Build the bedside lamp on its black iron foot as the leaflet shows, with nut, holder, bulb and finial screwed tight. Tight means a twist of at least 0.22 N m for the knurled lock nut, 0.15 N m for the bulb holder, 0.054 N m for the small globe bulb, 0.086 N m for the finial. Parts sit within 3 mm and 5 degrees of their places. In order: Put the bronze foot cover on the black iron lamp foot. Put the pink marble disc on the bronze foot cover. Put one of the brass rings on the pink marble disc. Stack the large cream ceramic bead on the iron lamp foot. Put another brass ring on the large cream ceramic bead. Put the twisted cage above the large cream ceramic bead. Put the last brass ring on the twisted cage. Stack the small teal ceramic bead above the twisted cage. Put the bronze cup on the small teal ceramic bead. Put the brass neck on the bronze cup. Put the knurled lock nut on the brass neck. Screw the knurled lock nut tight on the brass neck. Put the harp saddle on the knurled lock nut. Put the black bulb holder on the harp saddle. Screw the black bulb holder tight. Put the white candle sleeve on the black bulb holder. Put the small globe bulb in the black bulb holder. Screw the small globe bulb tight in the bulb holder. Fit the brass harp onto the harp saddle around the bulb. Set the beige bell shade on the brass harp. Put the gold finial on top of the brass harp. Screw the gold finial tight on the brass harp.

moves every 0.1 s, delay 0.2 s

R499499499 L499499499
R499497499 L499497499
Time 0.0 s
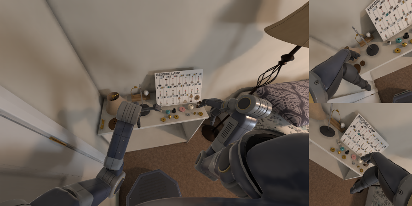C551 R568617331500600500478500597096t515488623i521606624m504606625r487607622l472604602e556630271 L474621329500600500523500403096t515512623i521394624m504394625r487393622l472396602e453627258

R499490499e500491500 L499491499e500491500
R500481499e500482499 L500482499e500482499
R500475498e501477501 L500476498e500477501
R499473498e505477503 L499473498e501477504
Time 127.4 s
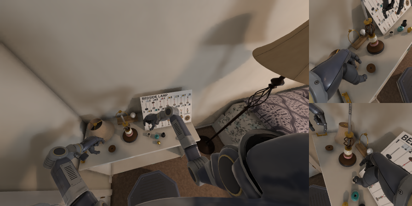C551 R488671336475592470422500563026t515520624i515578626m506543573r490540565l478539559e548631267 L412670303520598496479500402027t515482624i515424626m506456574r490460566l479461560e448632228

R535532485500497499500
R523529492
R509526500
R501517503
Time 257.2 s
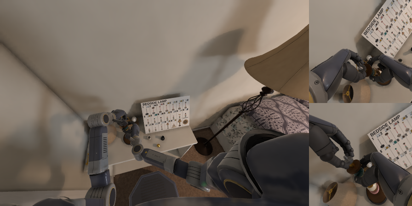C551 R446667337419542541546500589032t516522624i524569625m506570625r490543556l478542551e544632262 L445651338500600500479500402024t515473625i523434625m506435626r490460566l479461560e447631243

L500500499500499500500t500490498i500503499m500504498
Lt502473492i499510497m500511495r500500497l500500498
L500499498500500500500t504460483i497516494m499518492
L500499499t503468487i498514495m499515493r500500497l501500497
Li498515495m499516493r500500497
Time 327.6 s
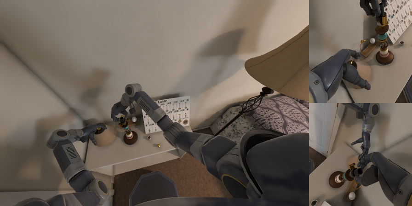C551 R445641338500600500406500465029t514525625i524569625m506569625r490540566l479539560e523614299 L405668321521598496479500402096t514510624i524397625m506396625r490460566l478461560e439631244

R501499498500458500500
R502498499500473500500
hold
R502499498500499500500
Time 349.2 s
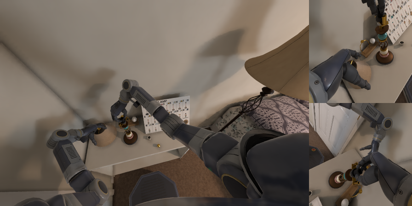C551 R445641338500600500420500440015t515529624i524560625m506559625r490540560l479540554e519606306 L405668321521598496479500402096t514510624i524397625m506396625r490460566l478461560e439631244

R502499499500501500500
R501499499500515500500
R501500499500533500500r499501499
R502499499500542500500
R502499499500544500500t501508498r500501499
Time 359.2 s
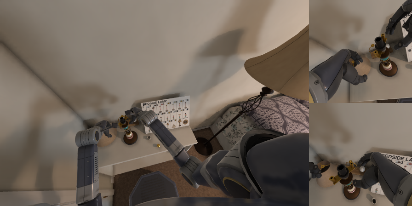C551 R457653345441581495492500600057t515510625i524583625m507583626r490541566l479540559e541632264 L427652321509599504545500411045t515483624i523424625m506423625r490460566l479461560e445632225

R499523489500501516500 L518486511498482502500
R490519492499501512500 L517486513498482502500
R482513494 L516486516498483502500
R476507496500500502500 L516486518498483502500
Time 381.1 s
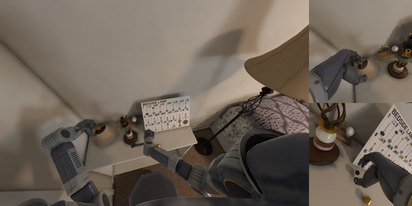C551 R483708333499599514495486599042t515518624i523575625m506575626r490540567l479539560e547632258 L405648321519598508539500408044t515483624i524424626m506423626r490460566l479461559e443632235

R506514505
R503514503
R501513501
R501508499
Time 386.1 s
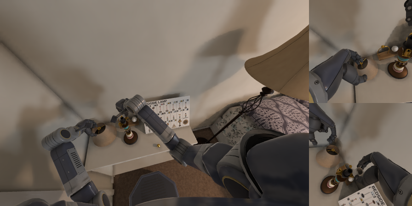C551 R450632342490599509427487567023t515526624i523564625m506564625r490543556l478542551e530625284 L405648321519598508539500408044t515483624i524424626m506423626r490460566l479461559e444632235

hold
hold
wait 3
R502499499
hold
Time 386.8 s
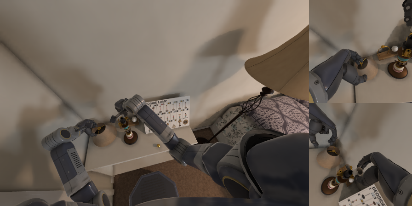C551 R449631342490599509427486567023t515526624i523564625m506564625r490543556l478542551e529625284 L405648321519598508539500408044t515483624i524424626m506423626r490460566l479461559e444632235

hold
hold
R497500494
R493501489
R493503490
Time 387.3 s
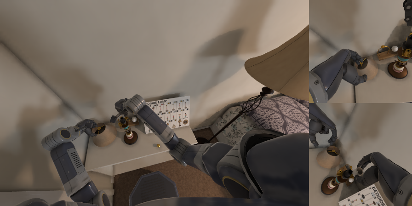C551 R449631342490599509427486567023t515526624i523564625m506564625r490543556l478542551e529625284 L405648321519598508539500408044t515483624i524424626m506423626r490460566l479461559e444632235

R496505494
R499507497500499500500
R501507499
R502507500m500495498
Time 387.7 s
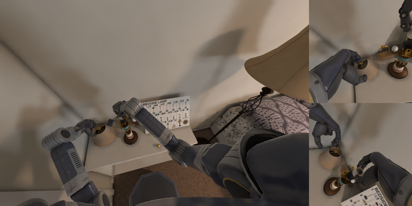C551 R446632339490599509427486567023t515526624i523564625m506564625r490543556l478542551e529625283 L405648321519598508539500408044t515483624i524424626m506423626r490460566l479461559e444632235

R501506499
R501503499
R501501499
hold
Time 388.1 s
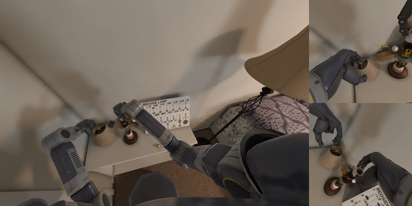C551 R446636338490599509426486566023t515526624i523564625m506564625r490543556l478542551e530626282 L405648321519598508539500408044t515483624i524424626m506423626r490460566l479461559e443632235

R501500499
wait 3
R501505499
R501510499
R501511499
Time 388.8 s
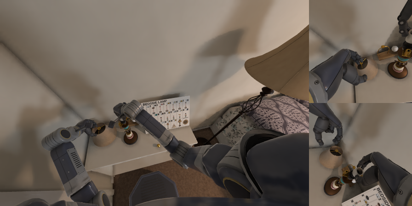C551 R446636338490599509426486566023t515526624i523564625m506564625r490543556l478542551e530626281 L405648321519598508539500408044t515483624i524424626m506423626r490460566l479461559e444632235

R501509499
R501505499
hold
hold
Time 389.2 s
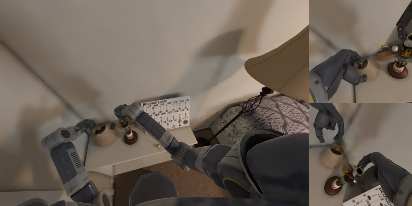C551 R446641338490599509426486566023t515526624i523564625m506564625r490543556l478542551e531627280 L405648321519598508539500408044t515483624i524424626m506423626r490460566l479461559e444632235

Rt500504499i500499500m500498499 L495499498
Rt500499500i500499500m500499500 L489499496
Rt500498500i500501500m500501500 L482499495
R501498500t500497500i500503500m500503500 L478499495
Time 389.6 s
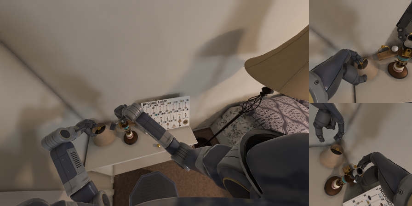C551 R446641338490599509426486566023t515526624i523564625m506564625r490543556l478542551e531627280 L405648321519598508539500408044t515483624i524424626m506423626r490460566l479461559e443632236

R501492500t500496500i500504500m500504500 L480500495
R503483501t500493500i500509500m500510500r500499502l500499501 L485499495
R508477507t500488500i500514500m500515500r500498504l500500503 L493499497
R514478515502500501500t500491500i500512500m500513500r500499503l500499503
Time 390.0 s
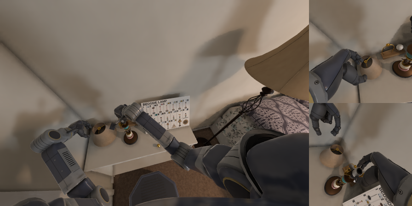C551 R446640339490599509426486566029t515523624i524567625m506567625r490543556l478542551e531627280 L395648319519598508539500408044t515483624i524424626m506423626r490460566l479461559e441632239

R515493524507499503500t500494500i500508500r500499506l501498506
R513512530512499504500
R510528529514499505500r500499505l500500503
R507536526514499506500r500500502l500500502
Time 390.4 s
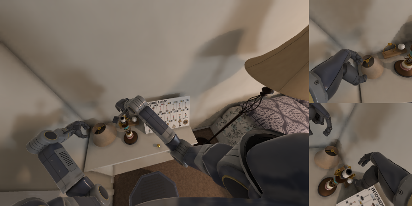C551 R450633346488598514426481565054t515512624i524581625m507582625r490541560l478540555e531626283 L393648318519598508539500408044t515483624i524424626m506423626r490460566l479461559e441632240

R506542523513500506500r500500502
R505544520513500506500r500500501
R504543517511500506500
R504541514509500505500l500500501
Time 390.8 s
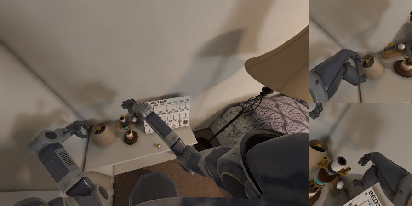C551 R453648359480592533428464559056t515511624i524582625m507582625r490541565l478540559e538629276 L393648318519598508539500408044t515483624i524424626m506423626r490460566l479461559e441632240

R503532510506500503500
R503522506504500502500
R502510502
hold
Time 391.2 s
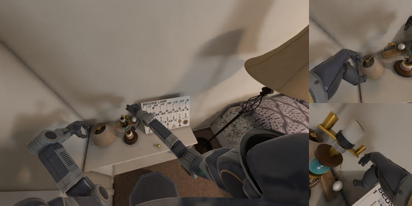C551 R454665366474586544430452553056t515511624i524582625m507582625r490540566l478539560e540630274 L393648318519598508539500408044t515483624i524424626m506423626r490460566l479461559e441632240

hold
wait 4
R500499499 L501499500
hold
hold
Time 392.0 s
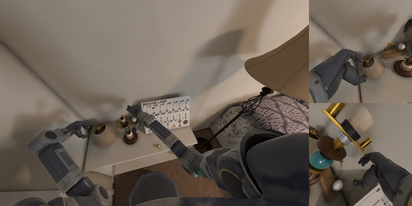C551 R454667367474585546431450552056t515511624i524582625m507582625r490540566l478539560e540630274 L393648318519598508539500408044t515483624i524424626m506423626r490460566l479461559e441632240

hold
R500501499 L501501499
R500506499e499507501 L501506499e500507502
R501513499e500515501 L501514499e499515502
R501520499e500520501 L501520499e499520501
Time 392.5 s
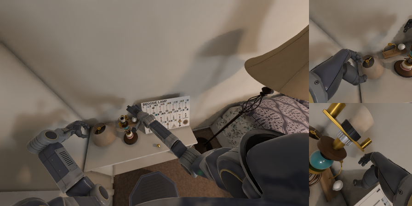C551 R454667367474585546431450552056t515511624i524582625m507582625r490540566l478539560e540630274 L393648319519598508539500408044t515483624i524424626m506423626r490460566l479461559e441632240

R501524500e499520502 L501524499e500521500
R501525500e499520502 L501525499e501521499
R501522499e500520501 L502522499e500520500
R500519499e500520501 L502519499e499520501
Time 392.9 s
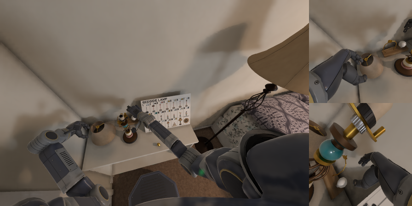C551 R454668367474585546431450552056t515511624i524582625m507582625r490540566l478539560e540630275 L393649319519598508539500408044t515483624i524424626m506423626r490460566l479461559e441632240

R501519499e500520501 L501519499e499520502
R501519499e500520501 L500519499e499520502
R501519499e500520501 L501519499e498520502
R500519499e499520501 L501519499e499520501
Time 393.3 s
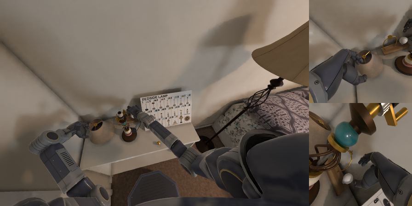C551 R454669367474585546431450552056t515511624i524582625m507582625r490540566l478539560e540630275 L393649319519598508539500408044t515483624i524424626m506423626r490460566l479461559e441632240

R501519499e499520501 L501519499e499520501
R501515499e500520500 L501516499e498520503
R501509499e500516500 L501509499e497516504
L501502500500500500500
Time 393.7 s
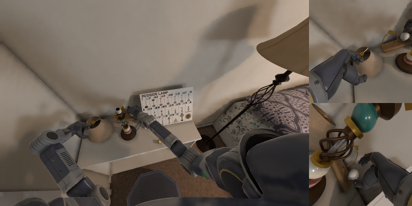C551 R454669367474585546431450552056t515511624i524582625m507582625r490540566l478539560e540631275 L393649319519598508539500408044t515483624i524424626m506423626r490460566l479461559e441633240

hold
L501499499
hold
hold
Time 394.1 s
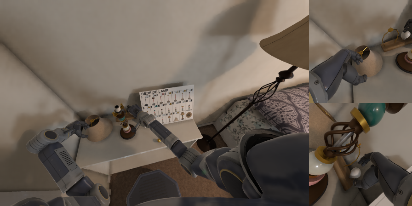C551 R454667367474585546431450552056t515511624i524582625m507582625r490540566l478539560e540630274 L393647319519598508539500408044t515483624i524424626m506423626r490460566l479461559e441632241

R499502507
R497505514
R496509515
R496512512
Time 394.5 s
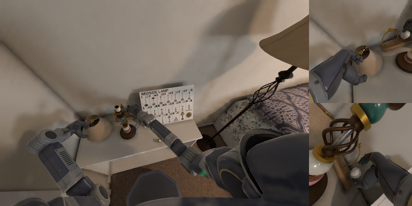C551 R453668369473585546431450552056t515511624i524582625m507582625r490540566l478539560e540629276 L393647319519598508539500408044t515483624i524424626m506423626r490460566l479461559e440632241

R497513510
R497512507
R498507503
R499502501
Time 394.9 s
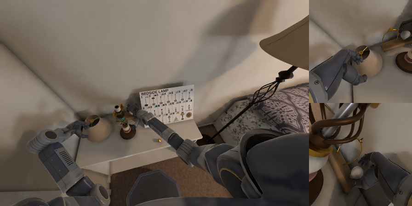C551 R452673374474585546431450552056t515511624i524582625m507582625r490540566l478539560e538627283 L393648319519598508539500408044t515483624i524424626m506423626r490460566l479461559e441632240

hold
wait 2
R501500499t500505500i500495500m500495500
hold
Rt500505500i500495500m500495500
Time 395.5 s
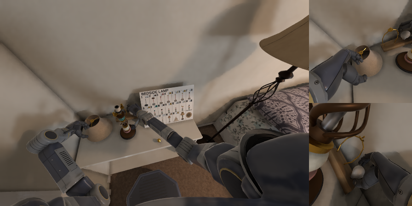C551 R451675375474585546431450552056t515511624i524582625m507582625r490540566l478539560e537625286 L393648319519598508539500408044t515483624i524424626m506423626r490460566l479461559e441632240

Rt500504500i500495500m500495500
Rt500504500i500495500m500495500
Rt500504500i500495500m500495500
Rt500499500i500495500m499500500
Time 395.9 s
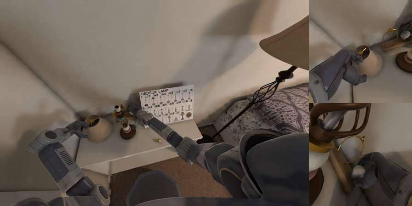C551 R451675375474585546431450552045t515516624i524576625m506576625r490540566l478539560e537625286 L393648319519598508539500408044t515483624i524424626m506423626r490460566l479461559e441632240

Rt500503500i500499500m500499500
Rt500508499i500498500m500497499r500500498l501500498
Rt501513498i499497499m500495498r500500497
Ri499496499l501500497
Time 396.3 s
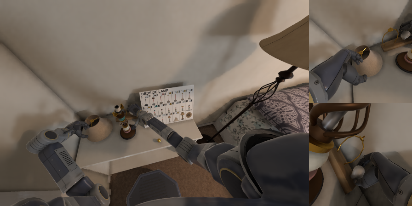C551 R451675375473585546431450552042t515516625i524572625m506574625r490540566l478539560e537625286 L393648319519598508539500408044t515483624i524424626m506423626r490460566l479461559e441632240

Rt501512498i499494499m500493499r500500497
Rm500493499r500500497l501500498
Rl500500498
Rr500500497l500500498
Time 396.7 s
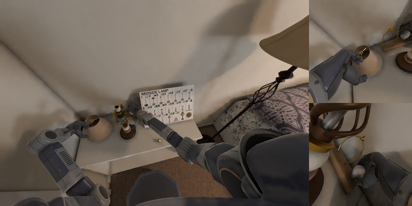C551 R451675375474585546431450552039t515519624i524573625m506574625r490540563l479539557e537625286 L393648319519598508539500408044t515483624i524424626m506423626r490460566l479461559e441632240

R500497499 L501498499
R500492499r500501497l500501498e499493500 L501493499e499493501
R501486499e499485501 L500486499e500486501
R501480499e500480501 L500480499e499480501
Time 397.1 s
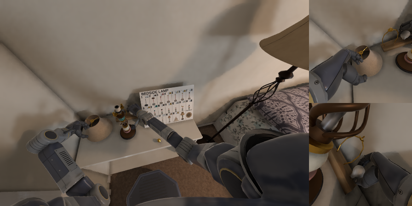C551 R451675375474585546431450552039t515519624i524573625m506573625r490540559l479540554e537626286 L394647318519598508539500408044t515483624i524424626m506423626r490460566l479461559e441632240

R501476498r499501498l500501498e500479500 L501476499e498479502
R501473498e500479499 L501473499e498479504
R501475499e500479501 L501476499e499479503
R500479499e500479502 L501479499e499480501
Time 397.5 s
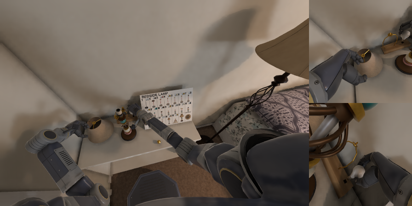C551 R451674375474585546431450552039t515519624i524573625m506573625r490541557l478541552e537627285 L393646319519598508539500408044t515483624i524424626m506423626r490460566l479461559e440633241

R500480499t500512498r500502499e499479502 L501480499e499480501
R501480499e499479501 L501480499e500480501
R501480499e500479501 L501480499e500479501
R501479499e500479502 L501479499e499480501
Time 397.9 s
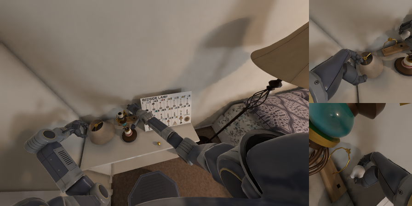C551 R451673375474585546431450552039t515519624i524573625m506573625r490543556l478541551e537627285 L393646318519598508539500408044t515483624i524424626m506423626r490460566l479461559e440633241

R501478499e500479501 L501479499e499480501
R501480499e499479502 L501480500e499480500
R500480499e499479502 L501480500e500480501
R500481499e499479502 L501482499e500480500
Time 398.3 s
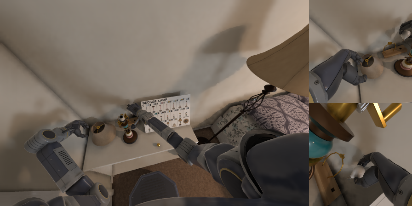C551 R451673375474585546431450552039t515519624i524573625m506573625r490543556l478541551e537627285 L393646318519598508539500408044t515483624i524424626m506423626r490460566l479461559e440633241

R501486499e499479504 L501487499e501481498
R501493499e500487503 L501494499e501489498
Re500496502
hold
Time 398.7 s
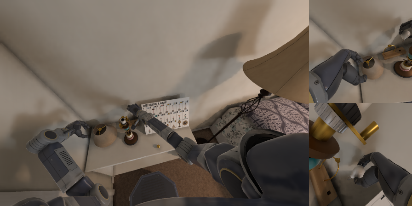C551 R451675375474585546431450552039t515519624i524573625m506573625r490543556l478541551e537626285 L393648319519598508539500408044t515483624i524424626m506423626r490460566l479461559e440632241

hold
L501498499
hold
R501493497500499500500
R501485495500497500500
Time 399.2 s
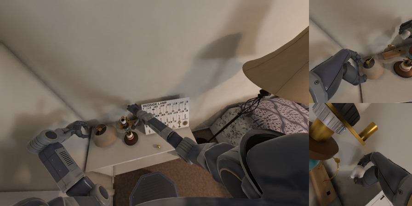C551 R451675375474585546431450552039t515519624i524573625m506573625r490543556l478541551e537626285 L393648319519598508539500408044t515483624i524424626m506423626r490460566l479461559e441632240

R500473493500495500500
R500464490500492500500
R500458486500490500500
R499455484500489500500e522495512
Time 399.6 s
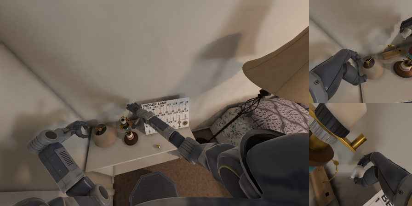C551 R451669373472585545429450549039t515519624i524573625m506573625r490543556l478541551e541626286 L394648319519598508539500408044t515483624i524424626m506423626r490460566l479461559e441632240

R498455481500488500500e519493513
R499457478499487500500e516493511
R498459473499485500500
R498462470500484500500
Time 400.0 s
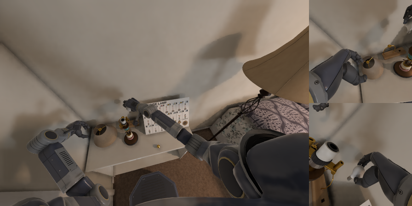C551 R450650367465585540422450537039t515519624i524573625m506573625r490543556l478541551e549624289 L393648319519598508539500408044t515483624i524424626m506423626r490460566l479461559e440632240

R497467468500483500500
R497472466499483501500
R498478470500486501500
R498486476500489500500
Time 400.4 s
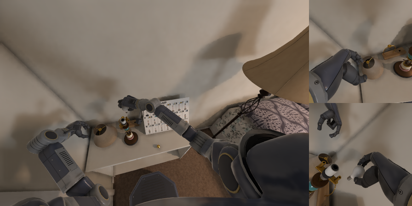C551 R449635356458585532416450520039t515519624i524573625m506573625r490543556l478541551e555622293 L393648319519598508539500408044t515483624i524424626m506423626r490460566l479461559e441632240

R499492485
R500496493499497500500
hold
hold
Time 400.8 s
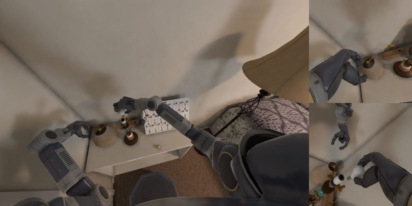C551 R447627343452585523413450504039t515519624i524573625m506573625r490543556l478541551e556621294 L393648319519598508539500408044t515483624i524424626m506423626r490460566l479461559e440632240

hold
R500500491501500501500
R499501484502500503500
R499503485
